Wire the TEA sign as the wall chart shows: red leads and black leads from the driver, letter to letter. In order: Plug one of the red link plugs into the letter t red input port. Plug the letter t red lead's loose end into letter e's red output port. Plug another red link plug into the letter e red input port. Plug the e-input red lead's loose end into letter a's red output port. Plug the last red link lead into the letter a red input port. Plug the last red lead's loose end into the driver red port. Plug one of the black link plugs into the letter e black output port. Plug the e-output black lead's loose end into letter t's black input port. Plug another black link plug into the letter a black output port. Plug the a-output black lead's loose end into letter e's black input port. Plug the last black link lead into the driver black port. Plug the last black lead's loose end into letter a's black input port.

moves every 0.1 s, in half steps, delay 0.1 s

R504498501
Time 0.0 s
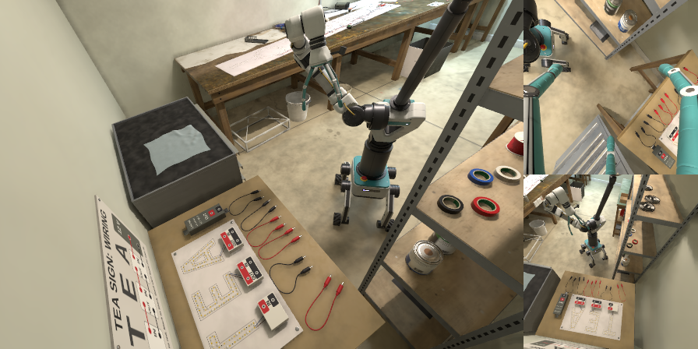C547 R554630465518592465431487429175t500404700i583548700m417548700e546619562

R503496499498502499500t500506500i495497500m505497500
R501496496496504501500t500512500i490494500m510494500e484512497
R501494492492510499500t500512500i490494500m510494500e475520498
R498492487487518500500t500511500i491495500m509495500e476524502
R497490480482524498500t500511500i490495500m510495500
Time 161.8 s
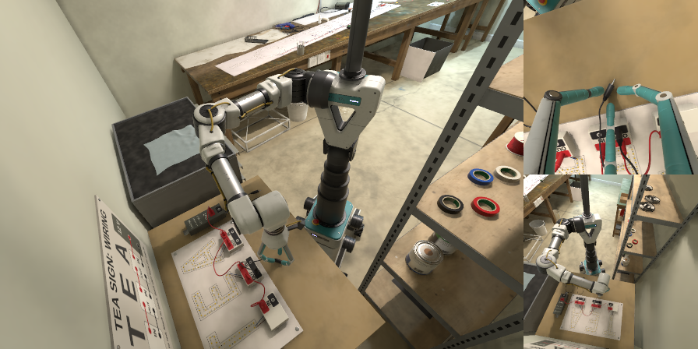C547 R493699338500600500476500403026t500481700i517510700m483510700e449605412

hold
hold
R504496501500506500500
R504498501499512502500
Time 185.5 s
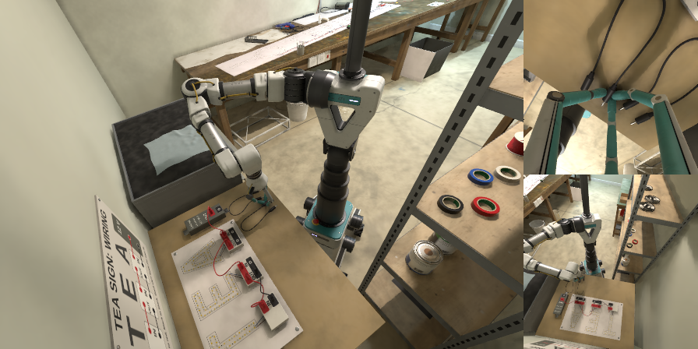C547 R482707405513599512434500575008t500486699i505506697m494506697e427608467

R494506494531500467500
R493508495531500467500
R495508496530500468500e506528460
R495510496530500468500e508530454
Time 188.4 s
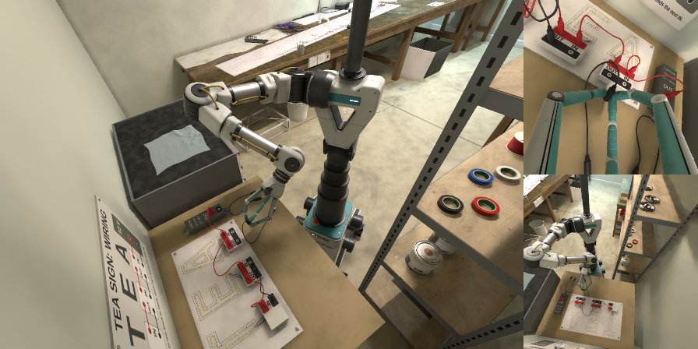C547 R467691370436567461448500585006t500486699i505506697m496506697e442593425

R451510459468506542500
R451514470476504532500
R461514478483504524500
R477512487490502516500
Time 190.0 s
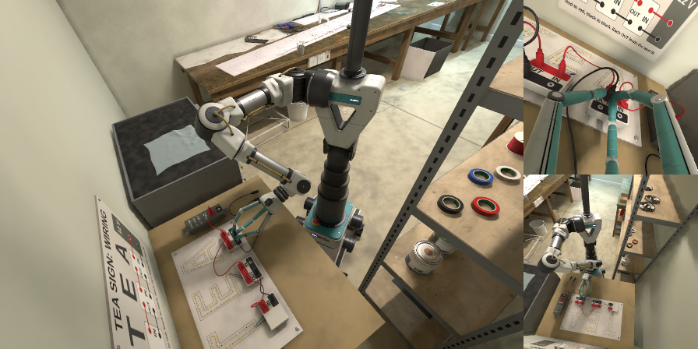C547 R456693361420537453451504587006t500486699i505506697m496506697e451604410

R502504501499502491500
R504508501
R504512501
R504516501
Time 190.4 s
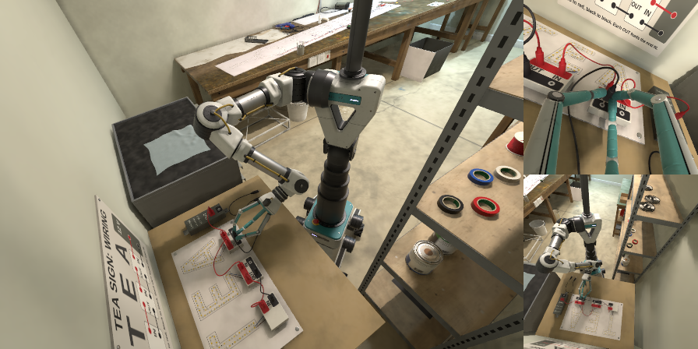C547 R456695361421541453452507587006t500486699i505506697m496506697e449604412

R502514501
R502510501
hold
hold
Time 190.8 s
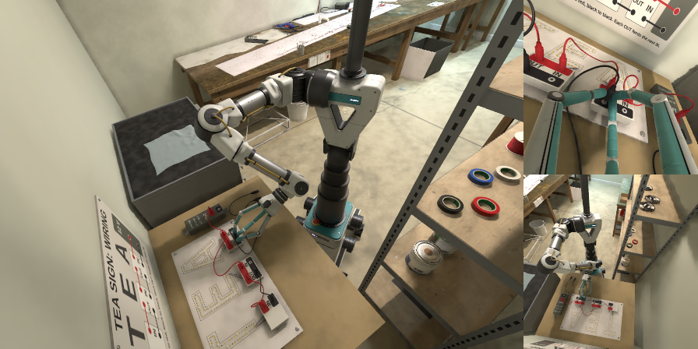C547 R456697361421541453452507587006t500486699i505506697m496506697e449606411

hold
hold
R502502501
R502504501
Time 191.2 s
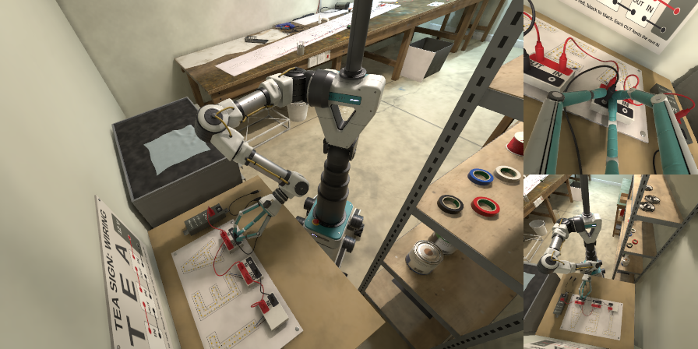C547 R456697361421541453452507587006t500486699i505505697m497506697e450606411

R501508503
R501510503
R501512503
R502510501
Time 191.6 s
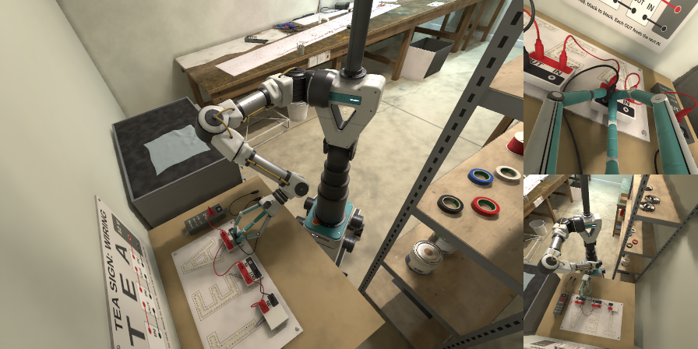C547 R456698361421541453452507587006t500486699i506505697m497506696e450607411

hold
Rt500513496i490491495m508492496
R501502503t500504499i496497499m502497499
R501500503t500499500i499500500m499500500
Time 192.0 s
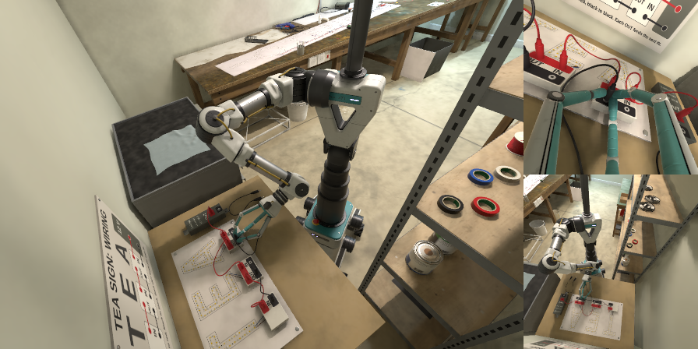C547 R456699361421540453452507587007t500486699i507505697m498506696e450608411

R501494503t500499500i500501500m498501500
R500486500503500499500t500498500i501501500m498501500
R500482500508500490500t500498500i502501500m498501500
R499480497514498479500t500496500i506502500m494503501
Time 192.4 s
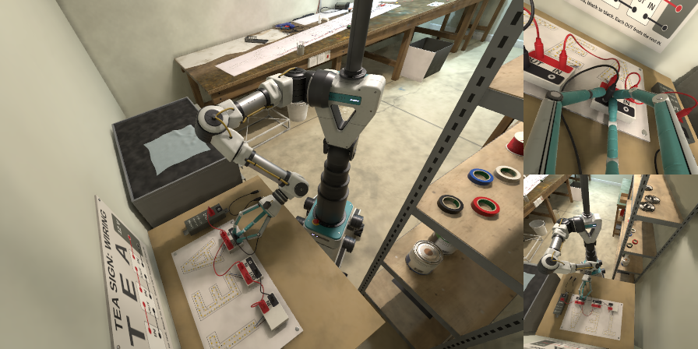C547 R455698361422542454452506587011t500483699i508507698m496507697e449607411

R495480496524498462500t500496500i508503501m490503502
R491478495533496450500t500498500m490502502e439422606
R491474490538496441500i504501501
R493472489537494437500t500501500m496501501
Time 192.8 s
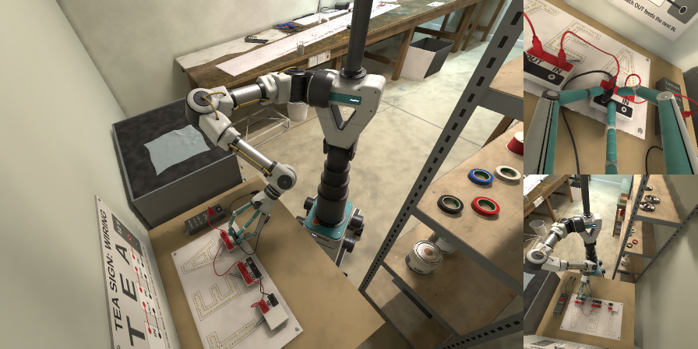C547 R455697361434564461452504588025t500479699i516510699m485510699e442597423

R492472487537494437500
R490474486537494437500
R488476485537494437500
R489478483536494436500i501501500
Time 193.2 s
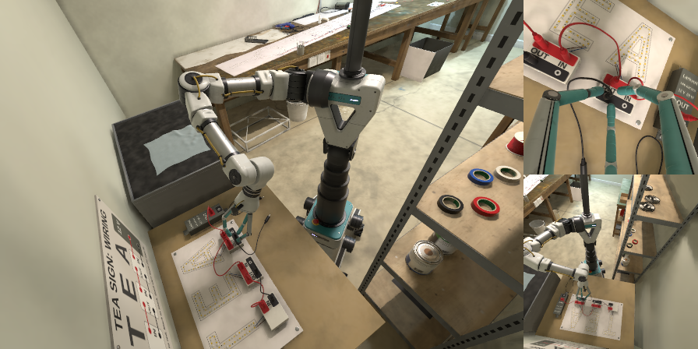C547 R455695360464591478451502587027t500480699i517510699m483511699e435591441

R490482486530496445500
R493486489524496457500t500502500i499499500m502498500
R498490495513498475500t500508500i493496500m506496500
R503496499506498489500t500511500i491494500m509494500
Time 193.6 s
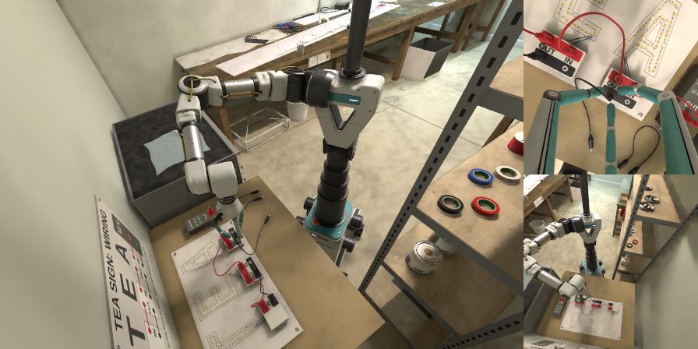C547 R454692359495600494449503586025t500481699i517510699m484510699e432595445

Rt500501500i498499500m502499500
R504498501t500506498i492495497m509494497
Rt500503500i497499500m503498500
Rt500505499i494497499m506497498
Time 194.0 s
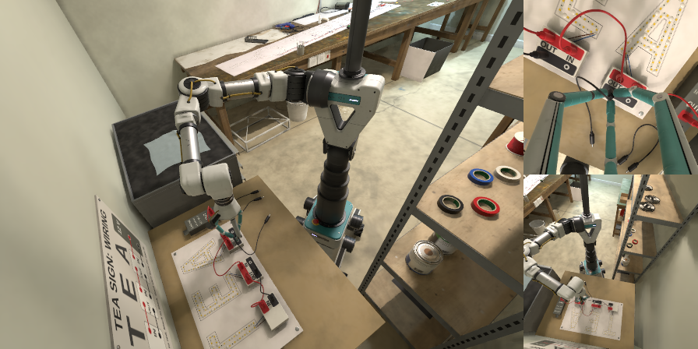C547 R455692359497600495449503586007t500490698i508504698m492505698e432596445

Rt500508497i490494496m511494495
Rt500511495i486492493m516491492
Rt500508497i489494495m512493495
Rt500508497m512493495
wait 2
R504502501t500515494i481489491m520488490
R505506504t500521491i473485486m528484485
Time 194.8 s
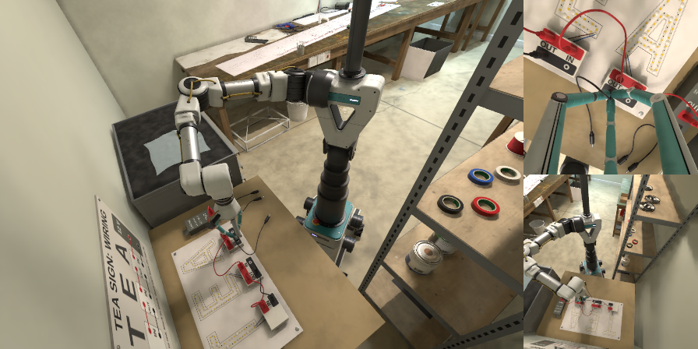C547 R455692359497600495449503586003t500493698i506504698m493504698e432596445

R505512504t500521491m529483485
R505518504t500525489i468482482m533481482
R503526503t500528487i465480479m537478478
R501528503t500531484i461478475m541476474
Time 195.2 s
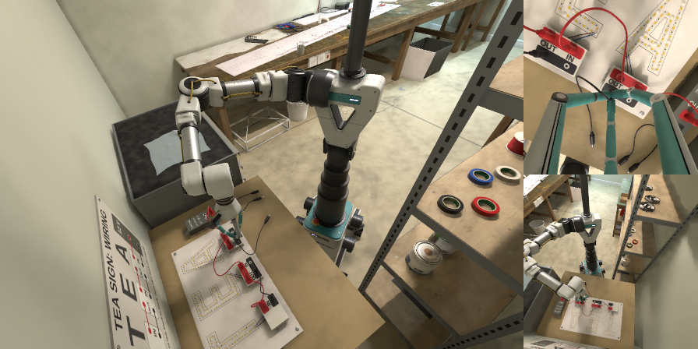C547 R455693359497600495449503586002t500494697i506503697m493505698e432597445

R501526503t500531485
R502520501t500530485
hold
hold
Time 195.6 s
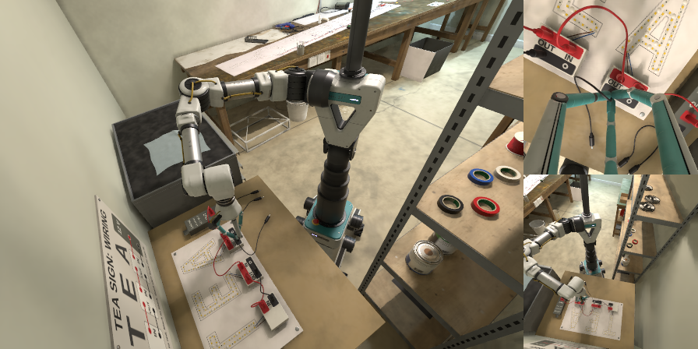C547 R455694359497600495449503586001t500494696i506504697m493505698e432597444

R502510501t500527487i465479479m537478478
R502500501t500513495i480488491m521487490
R502496501t500494501i502501500m499500499
Rt500491503i507504502m494503502
R504492501t500484503i513508502m488507502
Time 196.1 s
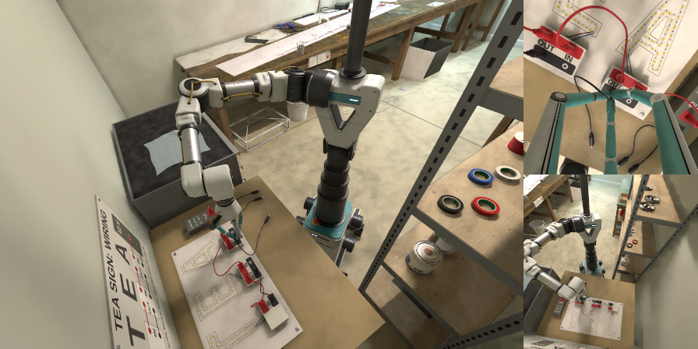C547 R455694359497600496449502586005t500491697i507504697m492505698e432597444

R504486501i513508502m487507502
R504480501t500494500i507504501m493504500
R505476504t500502500i499499500m501499500
R510468508500496500500i497498500
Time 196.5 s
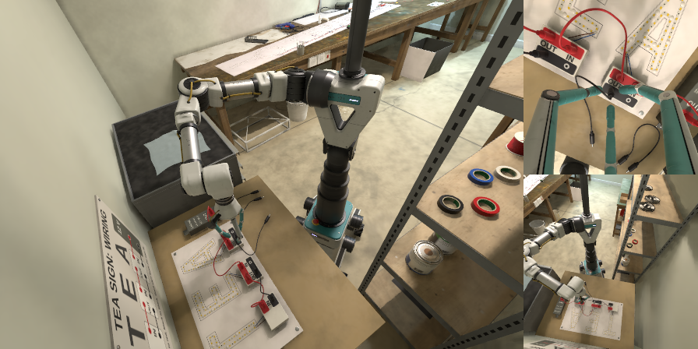C547 R455692359497600495449503586033t500478700i520512700m480512700e432597445

R519460517500492500500
R538464535502480501500e496484524
R557476554503470499500e493488531
R576504572504458499500e494494530
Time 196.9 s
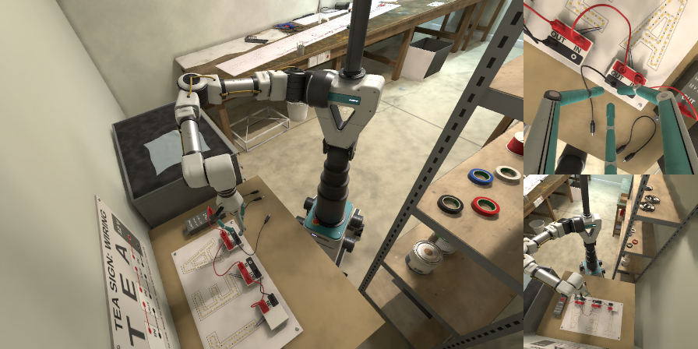C547 R459686363498600495443503582026t500480700i517510699m483510700e432594448

R587526582507452498500
R589548583507452498500
R582552574507456498500
R569552563505466498500
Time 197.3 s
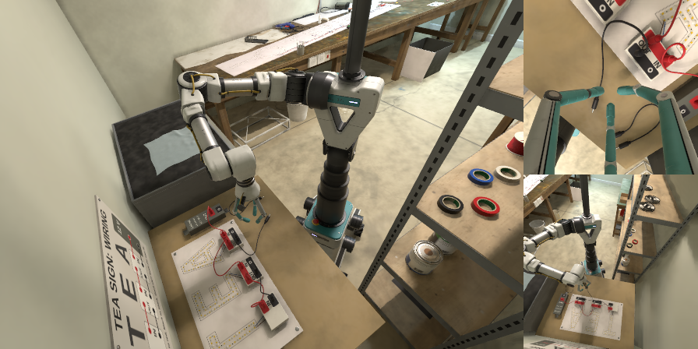C547 R474691376499600498423501563026t500480700i517510699m483510700e431594451

R551544548503474499500
R533532531503486499500
R519520517503492499500
R512510508
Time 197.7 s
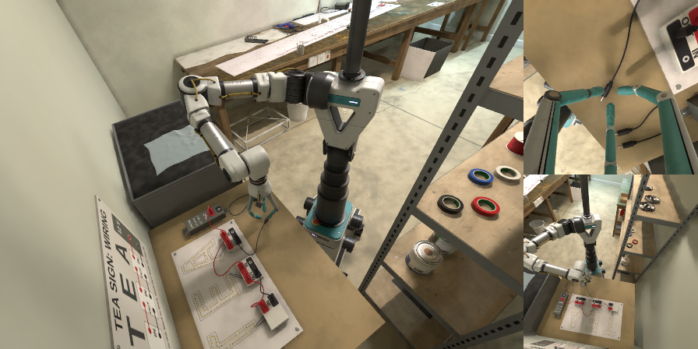C547 R482699384500600500414500551026t500480700i517510699m483510700e430598451

hold
hold
hold
R502504501
R502512501
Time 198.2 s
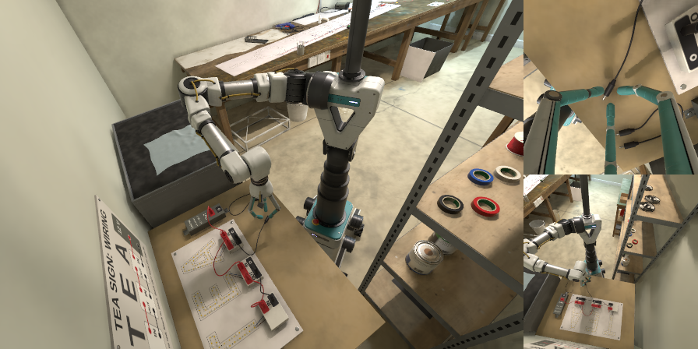C547 R483700385500600500414500551026t500480700i517510699m483510700e430598450

R502524501499498502500
R503532499497496501500e499512497
R504532499e499510497
R504524501500496500500
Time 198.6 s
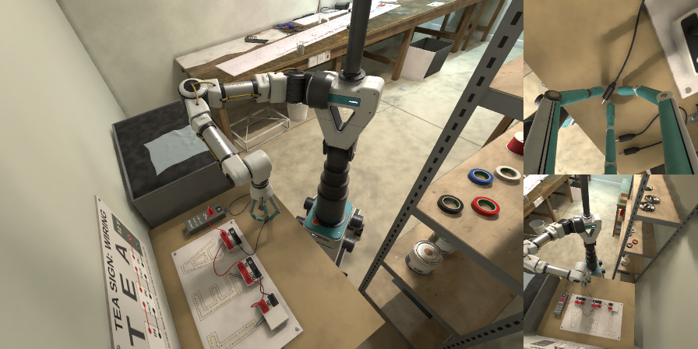C547 R482704385500600500413500549026t500480700i517510699m483510700e430600449

R504514501
hold
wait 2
Rt500505500i496497500m505498500
hold
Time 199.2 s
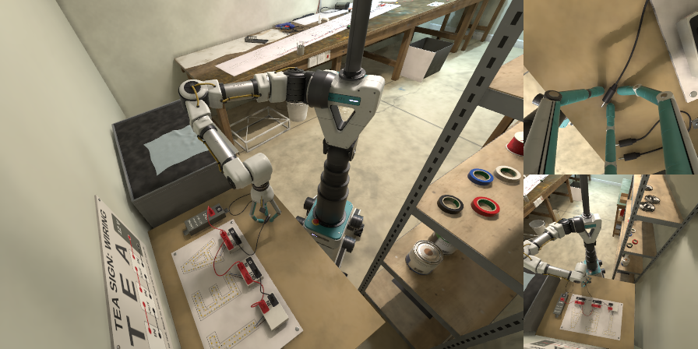C547 R483707385500600500412500548026t500480700i517510699m483510699e431601448

Rt500506500i496498500
Rt500501500i496498500m504497500
Ri496497500m500499500
Rt500502500i499499500m501499500
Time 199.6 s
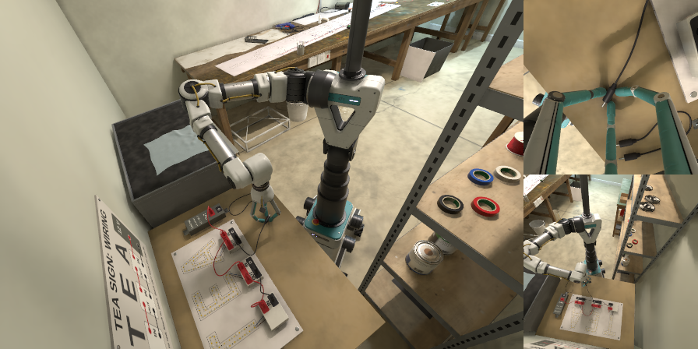C547 R483707385500600500412500548018t500484700i513508700m486509700e431601448

Rt500507498i495497498m506496498
Rt500512496i490494495m513493495
Rt500515495i486491494m516490494
Ri489490495m510491495
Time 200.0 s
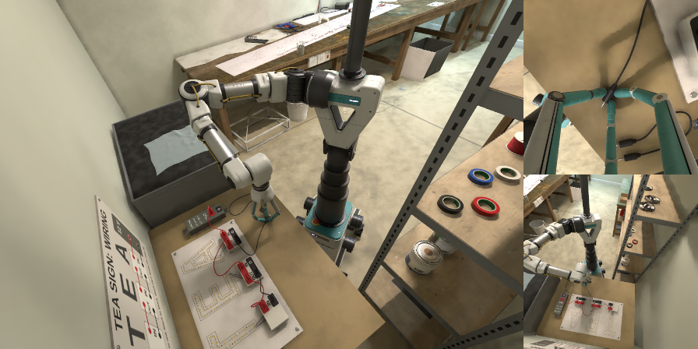C547 R483707385500600500412500548012t500486699i509507699m491507699e431601448

R500502500507500498500i490491496m508491496
R497502497520500490500
R496502494531500484500
R494504492539500480500
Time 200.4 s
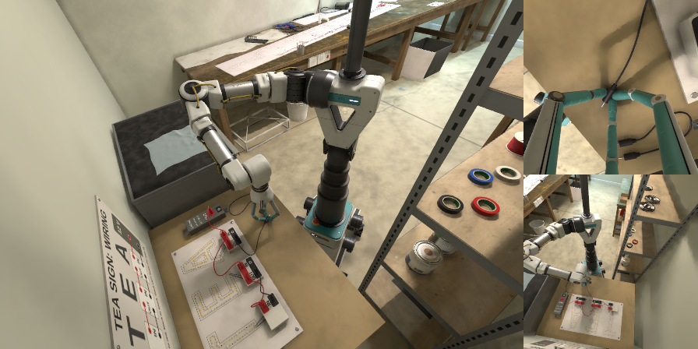C547 R483707385502600504412500548008t500486699i505506697m495507697e431601447

R494504492539500480500
R496506492541500481500
R496506492541500481500
R496508492542500479500
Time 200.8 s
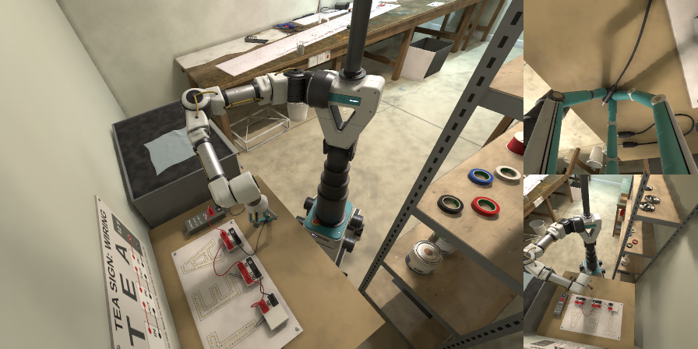C547 R482707384515595526412500548007t500486699i505507697m495506697e433606439

R496508492540500478500
R498510493539500480500
R499508496531500484500
R501506498520500490500e521522465
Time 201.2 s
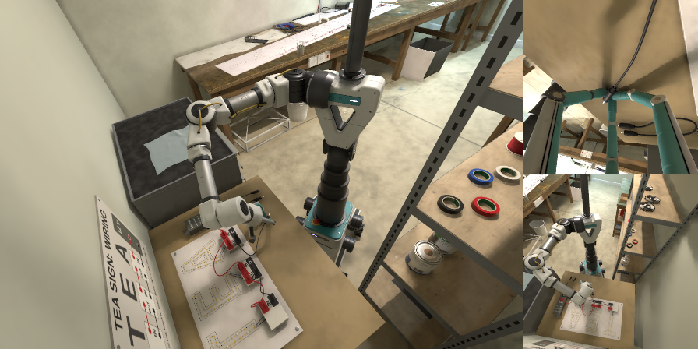C547 R482707384527584548412501548007t500486699i504507697m495506697e437613429

hold
hold
Ri494491497
hold
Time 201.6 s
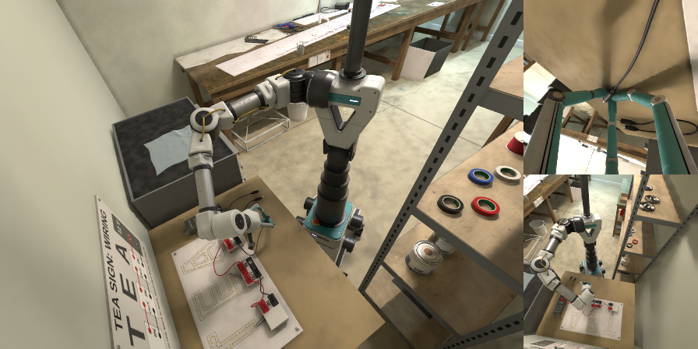C547 R482707384531578555412501548007t500486699i503507697m494506697e440615424

R503500503t500517494i491488495m512490494
R503498503i490488494m513489493
R503492503497502503500i490487494
R504486501494502506500
R504474499484504515500
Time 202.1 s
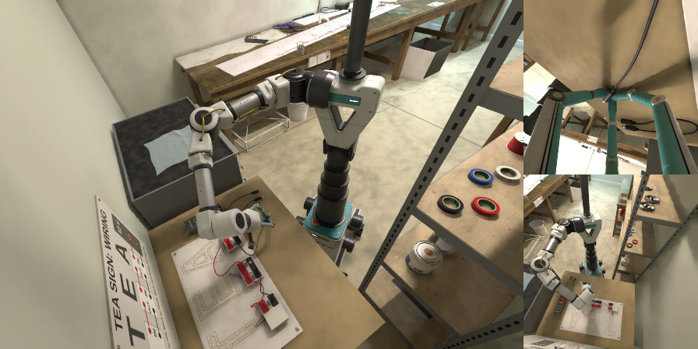C547 R482707384530579554413500549006t500486699i504506697m495506697e440615425

R505462493474508525500
R507456486464512534500
R511454474455514543500
R515458465449516548500
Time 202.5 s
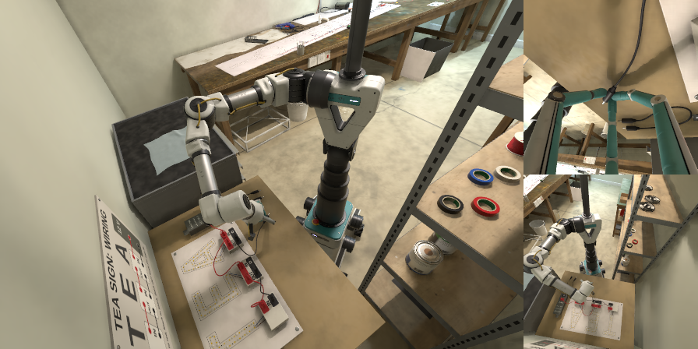C547 R482702381519590539416494553006t500486699i504506697m495506697e437607430

R517464453444516550500
R518472449443516552500e520424490
R520476445443516552500e534424470
R520478445443516552500
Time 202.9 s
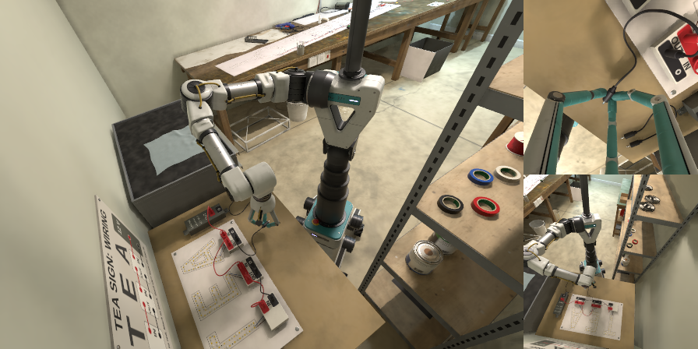C547 R482697371491599507424488564006t500486699i504506697m495506697e438594432

R520482445443518552500
R518484443443518552500
R518484443443518552500
R515486441443516552500
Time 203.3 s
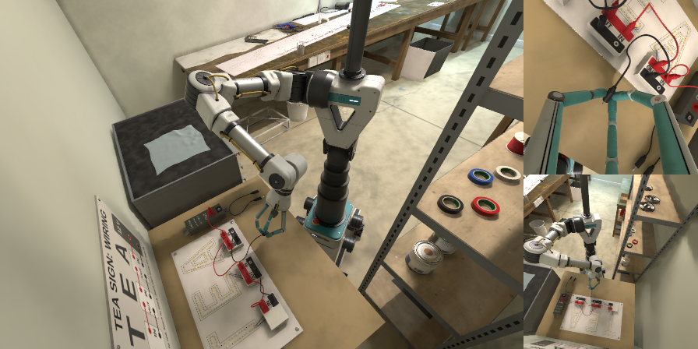C547 R482694360459589478435489575006t500486699i504506697m495506697e448583421

R508488443446516551500
R494494445450514546500
R478498450455512541500
R461504454462512535500e560538445
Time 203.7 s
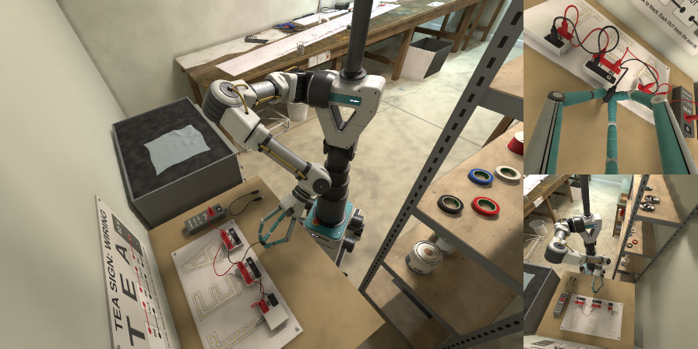C547 R481690348434563459445496583006t500486699i504506697m495506697e465584402

R450508461468510531500
R450510467474508525500
R460512475481506519500i490486494m512489494
R474512484487504512500
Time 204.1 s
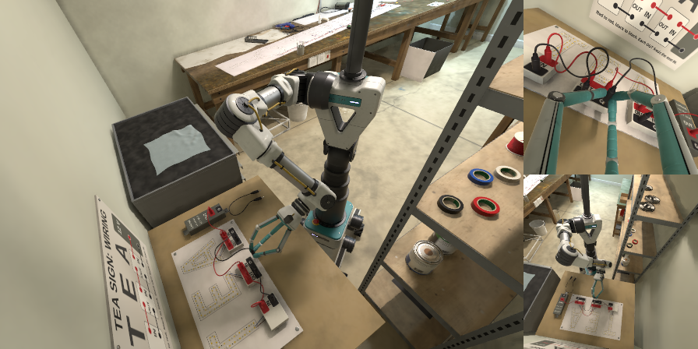C547 R471691341422542454450502586006t500486699i504506697m495506697e474590394

R487510493
R497506497497500503500
R500502500
hold
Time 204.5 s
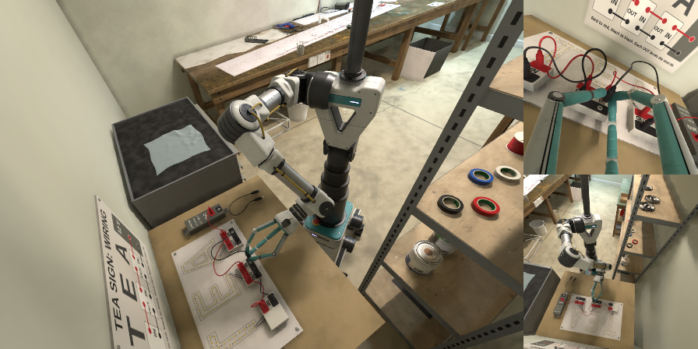C547 R468692339420537453451504587006t500486699i504506697m495506697e475594392

hold
hold
R504500501499500502500
R504504501
R504506501
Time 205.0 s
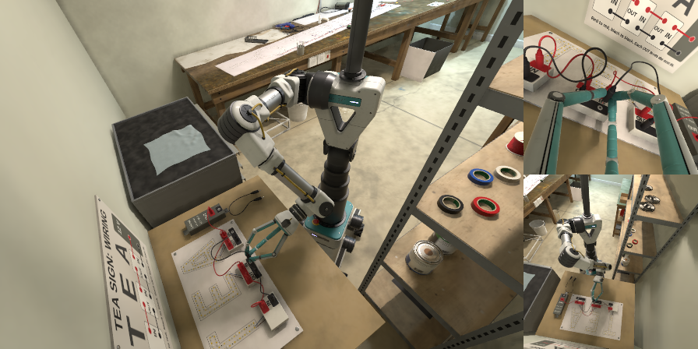C547 R468693339420536453451504587006t500486699i504506697m495506697e475595392

R502508501499500502500
R502510501
R502512501
R502514501
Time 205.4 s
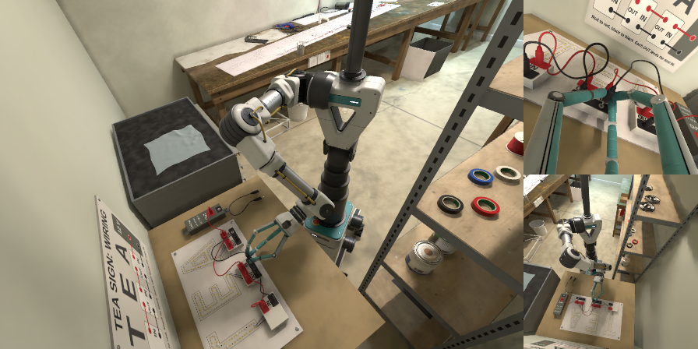C547 R468694339419535453451504587006t500486699i504506697m495506697e476596391

R504514501
R504510501
hold
hold
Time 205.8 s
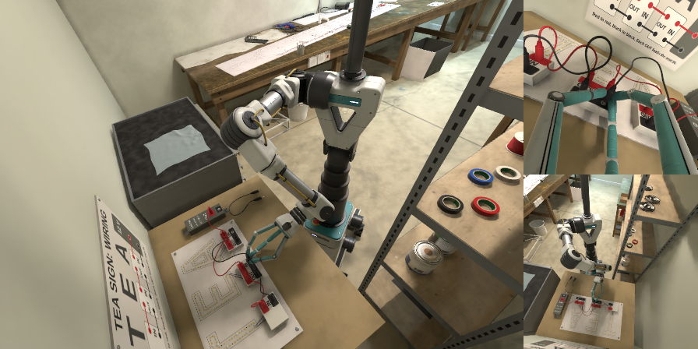C547 R468697339419535453451504587006t500486699i504506697m496506697e476599390

hold
R502502501
R500504500i490486494m511488494
R500508500
R502510501
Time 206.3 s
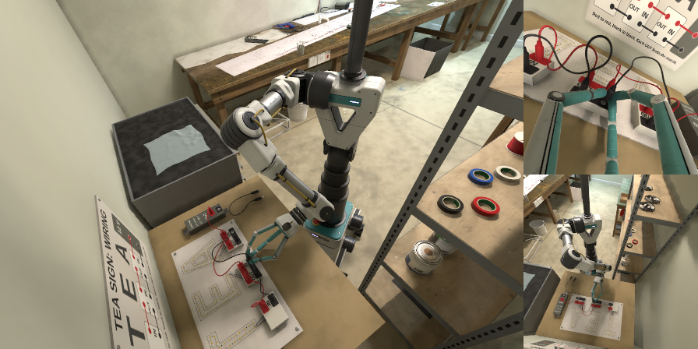C547 R468697339419535453451504587006t500486699i505506697m496506697e476599390

R502512501
R502510501
Rm509489495
R501508503t500514495i491490495m506491496
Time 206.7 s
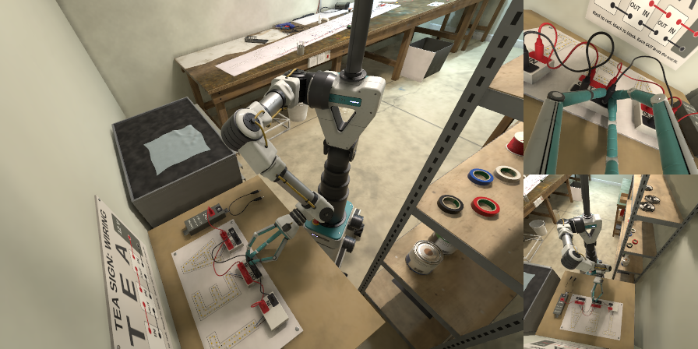C547 R468698339419535452451504587006t500485699i506505697m497505696e477600390

R501504503t500505499i497497499m502497499
R501500503t500499500i500501500m499500500
R502494501t500499500i500501500m498501500
R502488501501500498500t500499499i501501499m497501500
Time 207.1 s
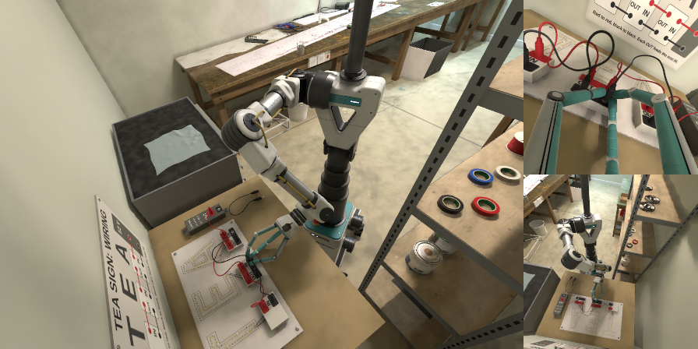C547 R468698339419535452451504587008t500484700i507506698m497506696e477600390

R500484500506500489500t500498500i502501500
R498482499514498478500t500495500i507503501m493503501
R495478496525498460500i508503501m491503502
R494476494534496446500t500498500i507502501m491503502
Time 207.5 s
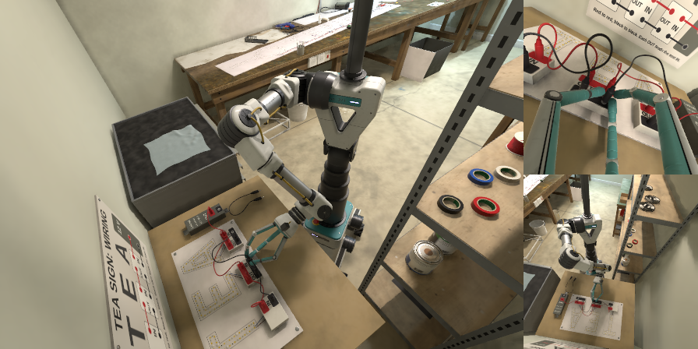C547 R468697339422541454451504587015t500481699i510508698m493507697e473596392

R493472491537496437500t500501500i504501501m494501502
R491472490539496433500
R491472488539496433500i501500501m498500501
R490474486539496433500
